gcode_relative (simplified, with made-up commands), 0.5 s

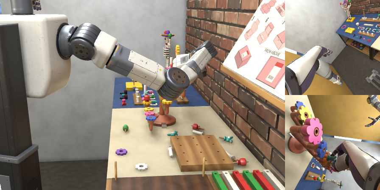R 589 -462 272, 75 19 -63, -23 97 1, 3, tips 8 35 123, 15 61 125, 6 45 63, -10 43 56, -22 41 51. L 546 301 588, 0 0 -100, -100 0 0, 96, tips 15 12 123, 21 -106 124, 4 -106 125, -13 -107 122, -28 -104 102. Base. Camera -920 -696 601, 93 26 -28, 27 -96 -1

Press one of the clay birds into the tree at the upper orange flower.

T1 G91 G1 X0.4 Y0.6 Z2.7 A0.0 B0.0 C0.5 S0.0
